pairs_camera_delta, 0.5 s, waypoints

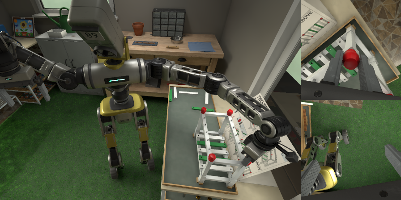R -442 0 571, 1 76 66, -97 15 -16, 110. L 388 242 622, 1 76 65, -86 35 -39, 26. Base. Camera 844, -1 -76 -66

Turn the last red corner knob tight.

R: position x=+0 y=+0 z=+0 | L: position x=+0 y=+0 z=+0 rotation rx=-0.1 ry=-23.0 rz=-19.9 grip=+12 | base forward=+0 left=+0 turn_left=+0.0
